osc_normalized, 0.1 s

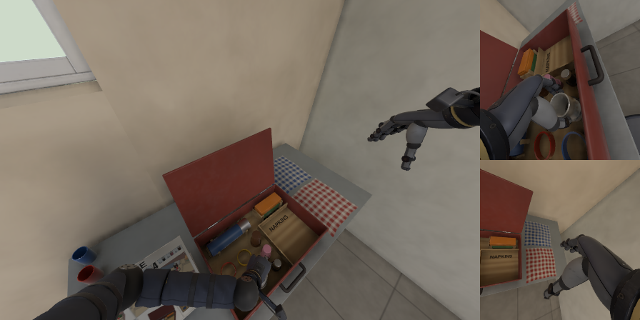R 449 -414 564, 0 0 -100, 100 0 0, 96, tips 15 -12 123, 21 106 124, 4 106 125, -13 107 122, -28 104 102. L 296 -93 75, 1 1 -100, -81 59 0, 52, tips 15 -12 124, 24 -79 125, 6 -80 125, -10 -42 56, -22 -41 51. Base. Head -3 42. Camera 134 -5 827, 75 -4 -67, -5 -100 0

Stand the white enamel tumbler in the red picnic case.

[0.000, 0.000, 0.000, 0.000, 0.000, 0.000, -1.00, 0.000, 0.000, 0.000, 0.000, 0.000, 0.000, 0.000, 0.000, 0.000, 0.000, 0.000, 0.000, 0.000, 0.000, 0.000, 0.000, 0.000, 0.000, 0.000, 0.000, 0.000, -0.36, 0.000, 0.012, 0.000, 0.000, -0.017, 0.000, 0.000, -0.016, 0.000, 0.001, 0.004, 0.019, -0.001, 0.010, 0.010, 0.000, 0.000, 0.000, 0.000, 0.000]
